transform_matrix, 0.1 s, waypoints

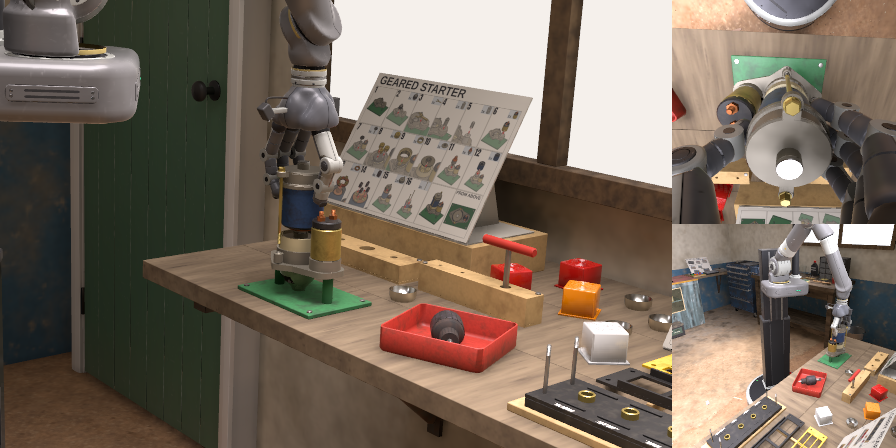R 441 255 992, 1 1 -100, -52 86 1, 68, tips 0 -44 176, 30 36 177, 0 47 178, -30 35 177. Base. Camera 200 -1597 1382, 15 96 -23, 99 -15 5
matrix: -0.856 -0.516 0.005 0.441 -0.516 0.856 0.011 0.255 -0.010 0.007 -1.000 0.992; gripper: 0.068; thumb: 0.000 -0.044 0.176; index: 0.030 0.036 0.177; middle: 0.000 0.047 0.178; ring: -0.030 0.035 0.177
base: 0.000 0.000 0.000

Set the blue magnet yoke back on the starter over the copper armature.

matrix: -0.852 -0.523 0.003 0.441 -0.523 0.852 0.002 0.255 -0.004 0.000 -1.000 0.994; gripper: 0.053; thumb: 0.000 -0.015 0.168; index: 0.030 0.023 0.174; middle: 0.000 0.024 0.174; ring: -0.030 0.024 0.175
base: 0.000 0.000 0.001
